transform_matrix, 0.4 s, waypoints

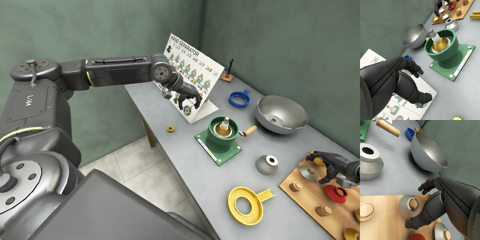R 519 -306 824, 0 0 -100, 93 38 0, 70, tips 12 -2 104, 20 80 105, 5 80 105, -8 34 55, -18 33 50. L 502 197 923, 0 0 -100, -64 77 0, 46, tips 12 -10 105, 20 -68 105, 5 -69 105, -8 -34 55, -18 -33 50. Base. Head 28 50. Camera 121 36 1339, 56 30 -77, 47 -88 0
right matrix: -0.376 0.927 -0.001 0.519 0.927 0.376 -0.003 -0.306 -0.002 -0.002 -1.000 0.824; gripper: 0.070; thumb: 0.012 -0.002 0.104; index: 0.020 0.080 0.105; middle: 0.005 0.080 0.105; ring: -0.008 0.034 0.055; little: -0.018 0.033 0.050
left matrix: -0.765 -0.644 0.000 0.502 -0.644 0.765 -0.003 0.197 0.001 -0.002 -1.000 0.923; gripper: 0.046; thumb: 0.012 -0.010 0.105; index: 0.020 -0.068 0.105; middle: 0.005 -0.069 0.105; ring: -0.008 -0.034 0.055; little: -0.018 -0.033 0.050
base: 0.000 0.000 0.000
head: 0.486 0.880

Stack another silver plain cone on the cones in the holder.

right matrix: -0.376 0.927 -0.001 0.521 0.927 0.376 -0.003 -0.304 -0.002 -0.002 -1.000 0.794; gripper: 0.069; index: 0.020 0.081 0.105; ring: -0.008 0.035 0.054; little: -0.018 0.033 0.049
left index: 0.020 -0.069 0.105; little: -0.017 -0.033 0.050
